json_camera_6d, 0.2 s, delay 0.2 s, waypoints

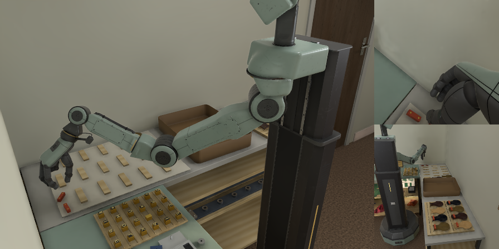R -476 213 1220, 2 89 46, -80 29 -53, 28, tips 19 33 149, 31 80 150, 8 80 150, -13 48 79. Base. Camera 879, -2 -89 -45
{"arm": {"position": [-0.476, 0.213, 1.220], "rotation": [0.600, 0.354, -0.717, -0.799, 0.291, -0.526], "gripper": 0.028, "thumb": [0.019, 0.033, 0.149], "index": [0.031, 0.080, 0.150], "middle": [0.008, 0.080, 0.150], "ring": [-0.013, 0.048, 0.079]}, "base": [0.000, 0.000, 0.000]}

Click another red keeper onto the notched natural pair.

{"arm": {"position": [-0.477, 0.289, 1.256], "rotation": [0.600, 0.356, -0.717, -0.800, 0.289, -0.526], "gripper": 0.028, "thumb": [0.019, 0.034, 0.148], "index": [0.031, 0.080, 0.150], "middle": [0.009, 0.080, 0.150], "ring": [-0.013, 0.048, 0.079]}, "base": [0.001, 0.000, 0.000]}
